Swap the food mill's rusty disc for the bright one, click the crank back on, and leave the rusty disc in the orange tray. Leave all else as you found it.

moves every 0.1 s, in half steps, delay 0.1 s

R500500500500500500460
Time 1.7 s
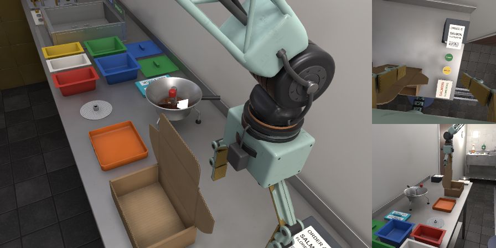C541 R538632334500600500547500412176e448477305

R496498516500496500460
R490498537500492500460
R481496570500486500460
R473494597500480500460
R466494616500474500460
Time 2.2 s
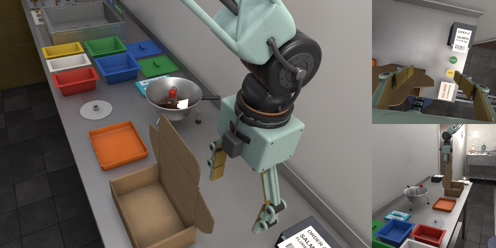C541 R535631347500600500555500416123e446477311

R465494626500472500460
R464494630502472500460
R464492630502472500460
R464494628502472500468
R466494630504472501500
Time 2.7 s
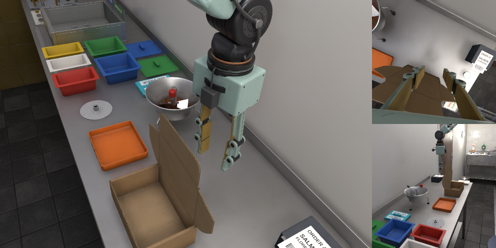C541 R526630376501600498572498431058e442479325

R464494628504472503500
R464492628504472503500
R466494630504472501500
R466496628504472501500
R464492628504472501500
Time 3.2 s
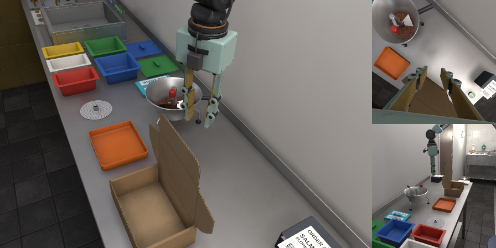C541 R516628412500600498588499453047e438486346

R464494630504472501500
R464494630504472501500
R466496628504474501500
R466494628504474501500
R464494630504472501500
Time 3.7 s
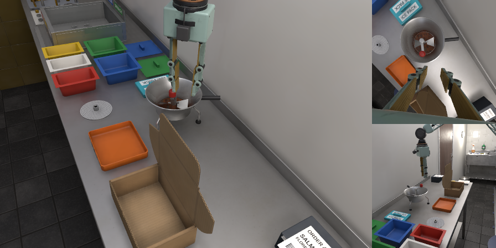C541 R507626442500600498596500474048e436494361

R467504620504474501500
R473518609504478501500
R482534578504484501500
R490542541
R498534510
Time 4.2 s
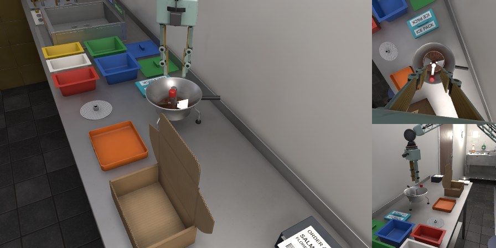C541 R499631469500600498600500493048e434509380

R502516500
hold
hold
R502504500
R500524500
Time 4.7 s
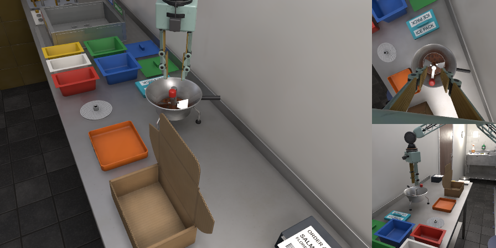C541 R500633469500600500600500493047e434509380

R500550500
R500574500
R500584500
R500574500
R500552500
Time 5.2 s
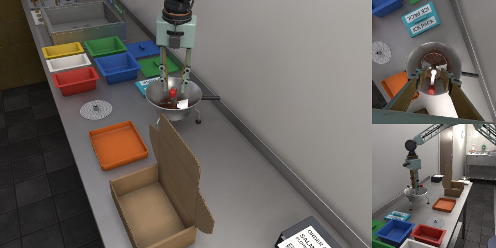C541 R500650469499600499600501492047e437515383

R500526500
hold
hold
R500498500500500498460
R500500500500500500460
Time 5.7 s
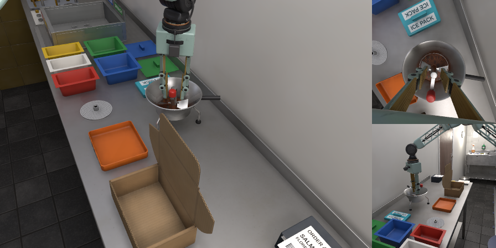C541 R500653469500600500600500492047e438516384

R500500500500500500460
R500500500500500500460
R498500500500500500472
hold
hold
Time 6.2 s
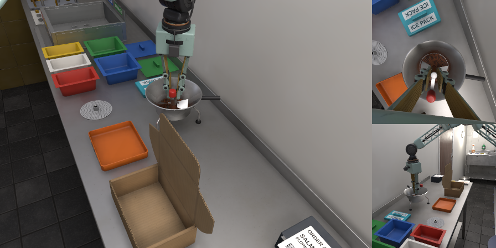C541 R499653469500600500600500493020e438516384

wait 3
R500496500
R500490500
R500484500
R500474500
R500470500
R500468500
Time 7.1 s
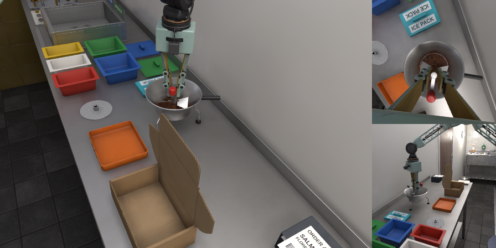C541 R499650469500600500600500492020e437515383

R500464500
R502468500
R500482500
R500492500
hold
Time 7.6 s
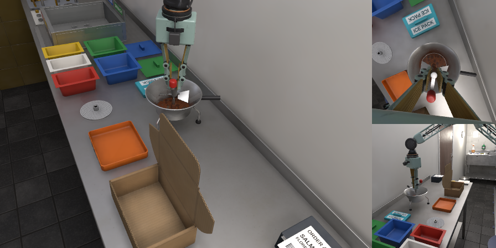C541 R500643469500600500600500492020e436512382

hold
R500476498
R505452491
R519434469496494501500
R535442445490486502500
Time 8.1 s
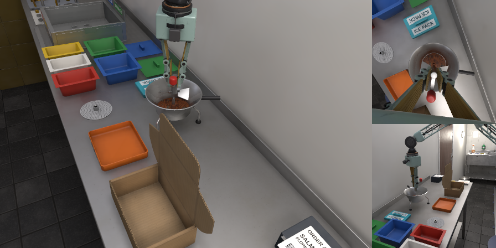C541 R500637468500600500600500493020e435509379

R548464424483476504500
R554484411479470505500
R559500406475468504500
R559504406473468502500
R557504406473468502500
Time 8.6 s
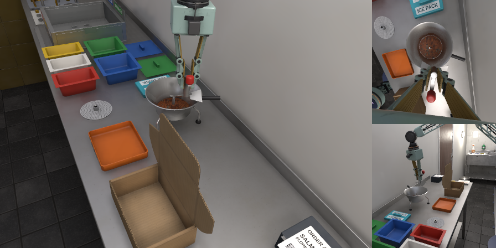C541 R513630448499599486599504516020e443510374

R557510406473468502500
R554530413475468502500
R548554424476470500500
R532582448478472501500
R516604474478474501500
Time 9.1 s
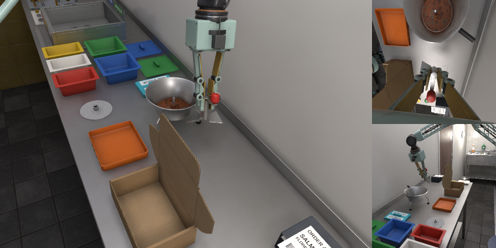C541 R525636428502595469592510538020e449514373

R503614494480476499500
R497612506482478499500
R497594506488482498500
R497578504494488499500
R498556502498494500500
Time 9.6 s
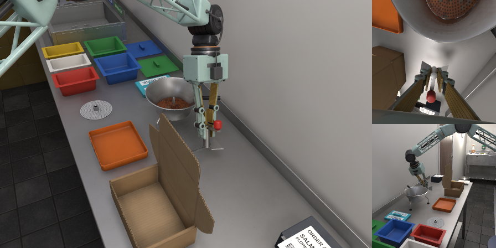C541 R527664425509589454582519554020e453533386

R500544502
R500528500
R498512498502500500527
R500502500
hold
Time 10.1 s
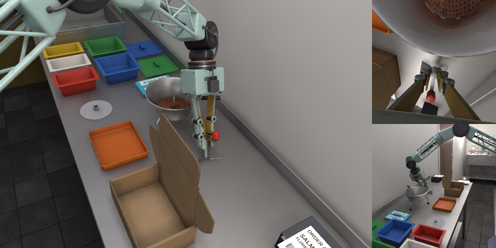C541 R527672425510589455581519555020e454536387

R500502500
hold
hold
hold
hold
R498480512
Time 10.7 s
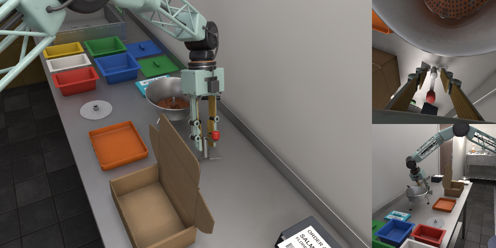C541 R527672425510589455581519555047e454536387

R494456523
R493432535504504499500
R492422539509510497500
R492418541512520498500
R489422543518528499500
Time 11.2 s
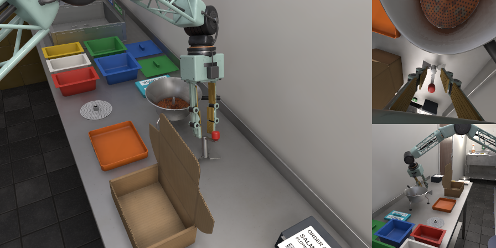C541 R526660432509590457583517553047e451532387

R485432544522532499500
R476436549523532497500
R467454560523532497500
R456470566523532497500
R450486565522532499500
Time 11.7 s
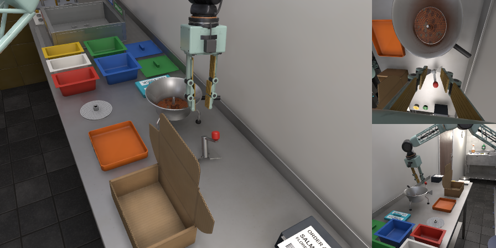C541 R519642446502596474595506529047e446521382

R443496568525532498500
R443502568525532498500
R441504566525532498500
R446514563522530499500
R451528555520524499500
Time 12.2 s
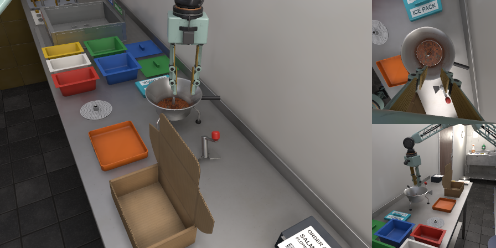C541 R505642463500600492600500502047e438514382

R468544538514514500500
R485544518
R497528504
R500512502
hold
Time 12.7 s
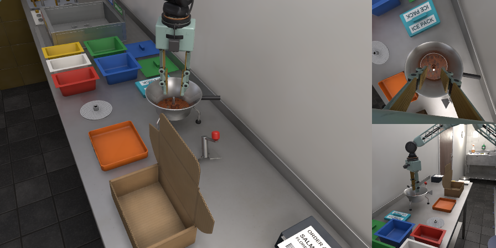C541 R500650470500600499600500493047e437515383

hold
hold
hold
R500518500
R500538500
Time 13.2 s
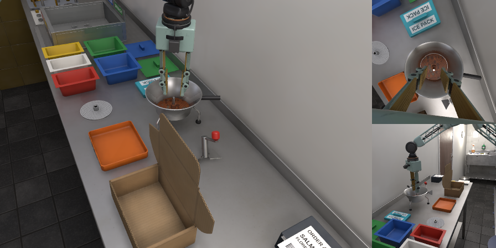C541 R500650470500600500600500493047e437515383

R500558500
R500562500
R500552498
R500540500
R500520500
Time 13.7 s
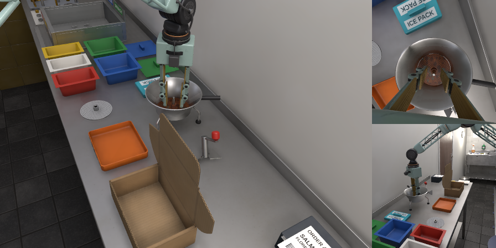C541 R500663469500600500600500493047e439520386

hold
R500498500
R500498500500500500460
R500500500500500500460
R500500500500500500460
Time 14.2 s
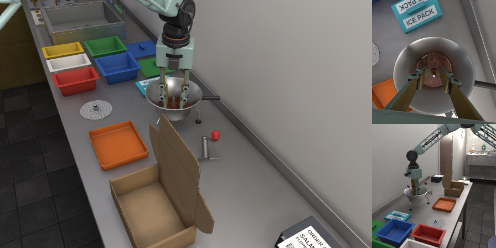C541 R500665469500600500600500493034e440521387

R500500500500500500465
hold
hold
hold
hold
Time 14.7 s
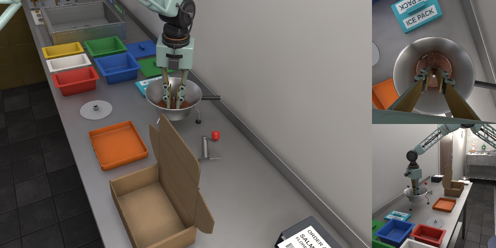C541 R500665469500600500600500493020e440521387

R500480500
R500458500
R500426500
R496410497
R482404485
R464414470
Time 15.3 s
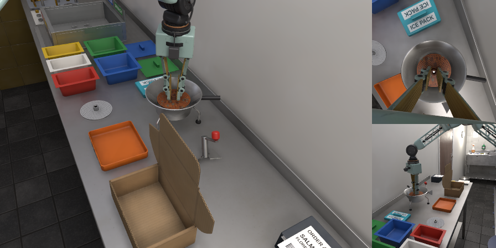C541 R499652469500600500600500493020e437515383

R441448450
R425478436
R416498428
R414498426
R414500426
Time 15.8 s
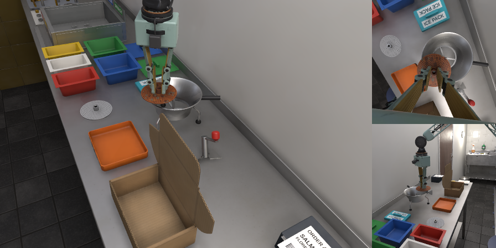C541 R484641457501600502600499493020e425496372

R416502428
R419516431
R423532436
R435560446
R448580456
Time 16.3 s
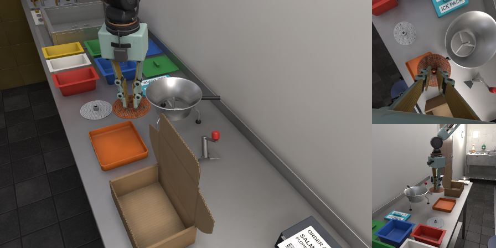C541 R462645437501600501600499493020e413483361

R459592465
R466588471
R479568481
R491550493
R498524500
